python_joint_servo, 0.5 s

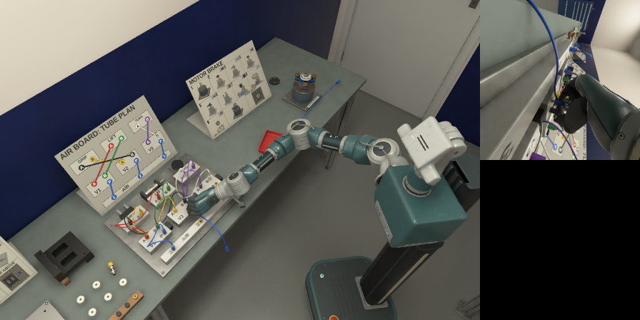R joints 61 47 -74 84 14 -31 -5, 743 -234 880, 72 -47 -51, 55 83 2, 1, tips 16 35 107, 18 57 110, 6 45 62, -10 43 56, -22 42 50. Torso joints 656. Base. Camera 638 520 2100, -8 -61 -79, -99 12 0
arm.servo_j([1.062, 0.817, -1.289, 1.463, 0.242, -0.533, -0.086])
arm.gripper.move(0.001)
arm.move_thumb(0.016, 0.035, 0.107)
arm.move_index(0.018, 0.057, 0.110)
arm.move_middle(0.006, 0.045, 0.062)
arm.move_ring(-0.010, 0.043, 0.056)
arm.move_little(-0.022, 0.042, 0.050)
torso.move(0.656)
base.move(0.000, 0.000, 0.000)

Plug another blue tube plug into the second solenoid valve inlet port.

arm.servo_j([1.008, 0.812, -1.251, 1.462, 0.178, -0.511, -0.038])
arm.gripper.move(0.000)
arm.move_thumb(0.020, 0.055, 0.094)
arm.move_index(0.023, 0.036, 0.095)
arm.move_middle(0.007, 0.045, 0.063)
arm.move_ring(-0.010, 0.044, 0.055)
arm.move_little(-0.021, 0.042, 0.051)
